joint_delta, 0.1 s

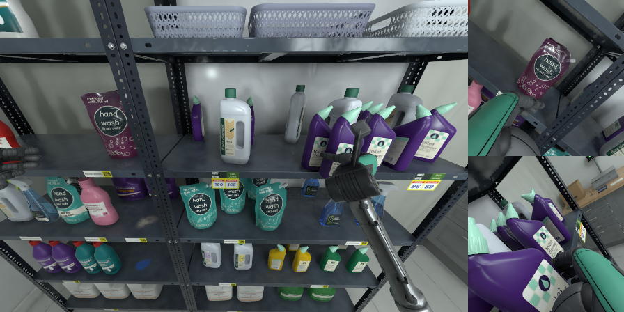R joints 19 23 -11 131 -30 -90 121, 514 -314 86, 97 -1 -25, -1 -100 0, 78, tips 15 0 125, 20 92 125, 4 93 125, -12 93 121, -28 91 109. L joints -14 35 69 133 92 -76 63, 329 393 154, 55 -79 -26, -82 -57 0, 96, tips 15 17 120, 21 -109 123, 4 -112 123, -13 -112 119, -28 -109 99. Torso joints 430. Base. Camera 94 1 299, 89 1 -46, 1 -100 0

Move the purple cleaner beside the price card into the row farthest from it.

R517486477487481492502485t502529499i501485500m500490499r501495500l500499500 L500499501499501499499499t500501500i500499498r500501500l500500500 B500500500
